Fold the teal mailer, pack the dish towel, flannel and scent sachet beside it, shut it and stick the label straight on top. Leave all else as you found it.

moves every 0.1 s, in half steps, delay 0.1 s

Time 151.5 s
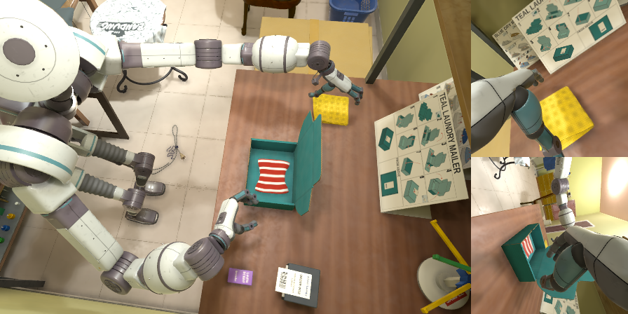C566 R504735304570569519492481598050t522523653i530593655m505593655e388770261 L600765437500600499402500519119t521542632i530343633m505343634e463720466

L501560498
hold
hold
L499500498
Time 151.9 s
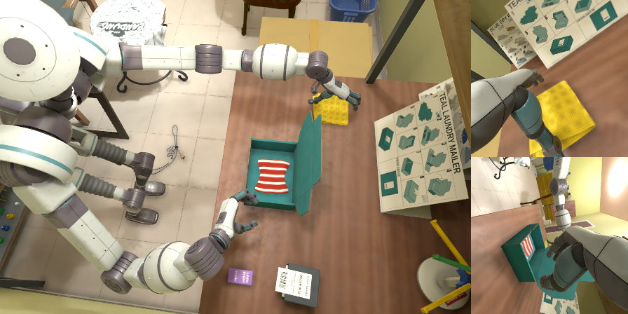C566 R504734305570569519492481598050t522523653i530593655m505593655e388770261 L601772437502600500402502518119t521542632i530343633m505343634e462723465

L500506500
L501522502
L501540504
L501550502
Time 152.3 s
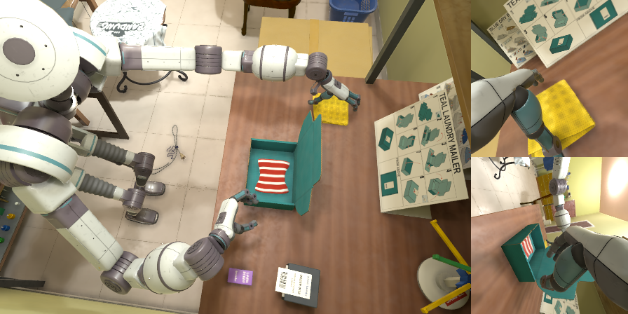C566 R504734305570569519492481598050t522523653i530593655m505593655e388770261 L601776437502600500402502518119t521542632i530343633m505343634e462724464

L501546502
L500528500
hold
hold
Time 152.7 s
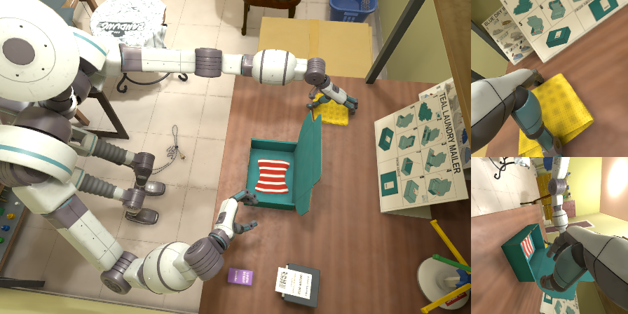C566 R504734305570569519492481598050t522523653i530593655m505593655e388770261 L601781438502600500402502518119t521542631i530343633m505342633e462725462

Lt501499501m501500501
L500508500t501498502i500502502m501501502
L502500499t501495506i500505505m500504505
L504494499t500491509i500508508m500508508
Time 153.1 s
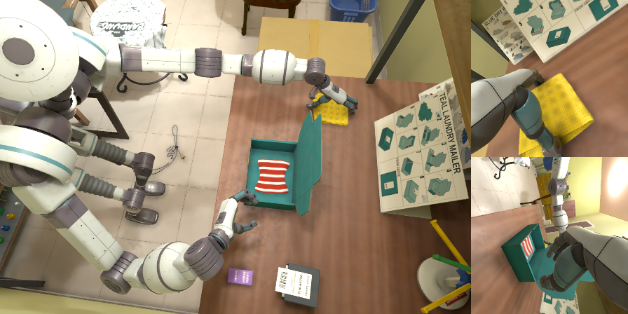C566 R504734305570569519492481598050t522523653i530593655m505593655e388771261 L601781438502600500402502518119t521542632i530345636m506342635e462725462

L504492499t500489509i500510508m500511509
L502492499t500487509i500511508m500513509
L500494500t500488507i500511508m500513509
L500496500i500511507m500514508
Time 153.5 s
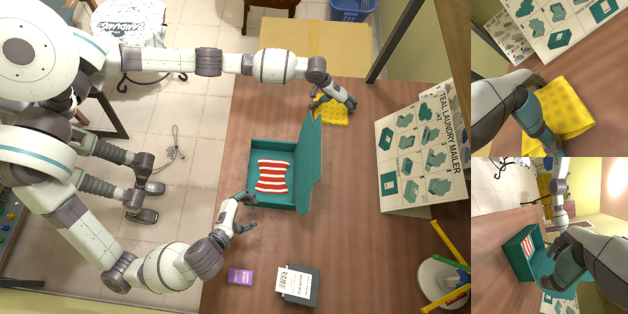C566 R504734305570569519492481598050t522523653i530593655m505593655e388770261 L601778438502600500402502518119t521530642i529358646m506354645e462725462

L500498500t500494503i500511507m500514508
L500500500t500496503i500511506m500515507
L498500501t500496503i500512504m500515505
L496502501t500494504i500512502m500516503
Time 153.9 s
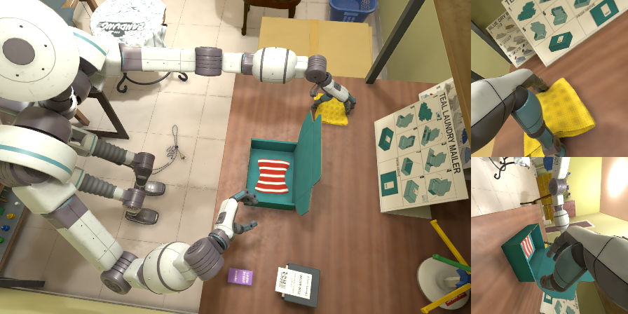C566 R504734305570569519492481598050t522523653i530593655m505593655e388770261 L602777437503600500402503518119t521523647i529372654m506365653e462725463

L496502501t500492505i500509501m500514502
Lt500490505i501509500
L499504502t500489504i501509500m500509501
Lt500488503i500510500m500511501
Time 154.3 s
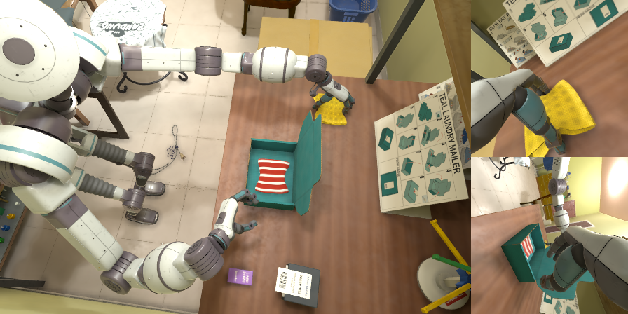C566 R504734305570569519492481598050t522523653i530593655m505593655e388770261 L601776437503600500402503518114t521515651i530385655m506376654e462724463

Lt500488502i500510500m500513500
Li500511500m500512500
Lt500490500i500511500m500512500
Lt500488500i500512500m500512500
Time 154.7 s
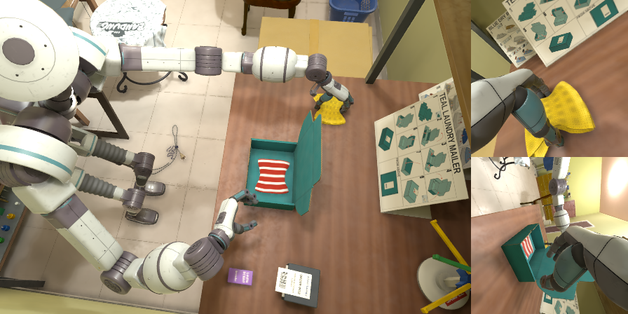C566 R504734305570569519492481598050t522523653i530593655m505593655e388770261 L601776438502600500402502518093t521506653i530397655m506389654e462724463

Lt500486500i500512500m500512500
Lt500485501i500512500m500512500
Lt500485501i500512500m500511500
Lt500485501i500513500m500511500
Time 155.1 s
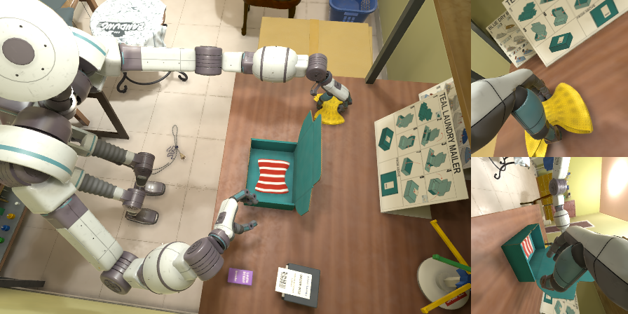C566 R504734305570569519492481598050t522523653i530593655m505593655e388770261 L601776438502600500402502518069t521496653i530409655m506403654e463724463

L500510500t501486500i500513499m500511500
Lt501487500i500514499m500512500
Lt501487500i500507500m500512500
Lt500486500i500505500m500511500
